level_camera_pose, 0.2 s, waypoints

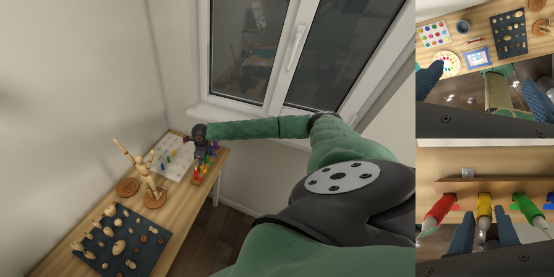R -31 756 608, 0 100 0, 22 0 98, 28. L -547 100 135, 0 100 0, 80 0 60, 110. Base. Head -37 43. Camera 1651, 0 69 72, 100 0 0
R492689402500600500522500598028 L363525284500600500580500560110 B500500500 E500500

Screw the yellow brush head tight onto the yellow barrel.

R492689402500600500471500596028
